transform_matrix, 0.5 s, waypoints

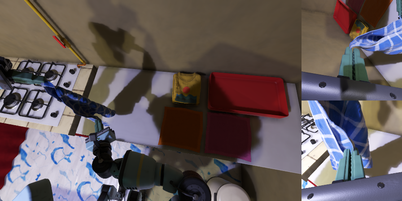R 538 4 300, 77 53 -35, 59 -81 8, 2. L 604 91 556, 19 -79 -58, -14 57 -81, 2. Base. Camera 455 -320 898, 33 16 -93, 16 -98 -11
right matrix: 0.239 0.587 0.773 0.538 0.265 -0.806 0.530 0.004 0.934 0.078 -0.348 0.300; gripper: 0.002
left matrix: -0.971 -0.142 0.193 0.604 -0.240 0.565 -0.789 0.091 0.003 -0.813 -0.583 0.556; gripper: 0.002
base: 0.000 0.000 0.000

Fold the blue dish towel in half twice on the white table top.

right matrix: 0.223 0.657 0.720 0.544 0.496 -0.712 0.496 -0.064 0.839 0.246 -0.485 0.322; gripper: 0.003
left matrix: -0.971 -0.149 0.189 0.599 -0.241 0.586 -0.774 0.098 0.004 -0.796 -0.605 0.543; gripper: 0.003
